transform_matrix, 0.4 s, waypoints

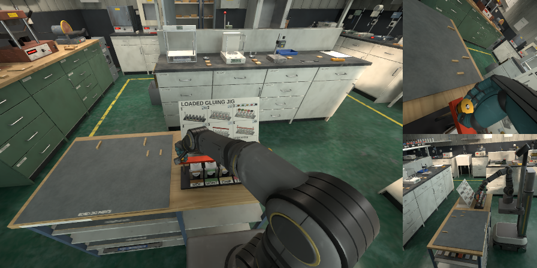R 429 188 141, -1 0 -100, 87 49 -1, 19, tips 11 23 104, 18 56 105, 3 55 105. Base. Camera 23 150 633, 74 -8 -67, -10 -99 0
matrix: -0.490 0.872 -0.006 0.429 0.872 0.490 -0.001 0.188 0.001 -0.006 -1.000 0.141; gripper: 0.019; thumb: 0.011 0.023 0.104; index: 0.018 0.056 0.105; middle: 0.003 0.055 0.105
base: 0.000 0.000 0.000

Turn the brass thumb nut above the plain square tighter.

matrix: 0.002 1.000 0.000 0.431 1.000 -0.002 0.001 0.188 0.001 0.000 -1.000 0.140; gripper: 0.004; thumb: 0.017 0.048 0.095; index: 0.017 0.040 0.100; middle: 0.004 0.046 0.102
